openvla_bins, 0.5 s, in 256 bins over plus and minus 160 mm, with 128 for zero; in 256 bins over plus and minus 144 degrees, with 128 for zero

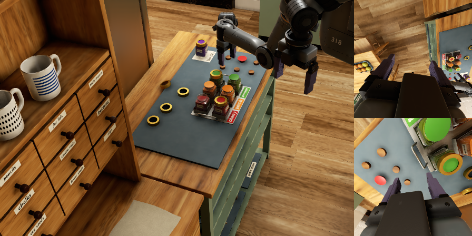R 239 -282 2089, 8 74 67, -72 51 -47, 70. L 329 -105 1235, 8 74 67, -65 -47 60, 94. Base. Camera 1333, -8 -74 -67

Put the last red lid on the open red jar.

181 95 193 124 94 97 191 128 128 128 128 128 128 255 128 128 128
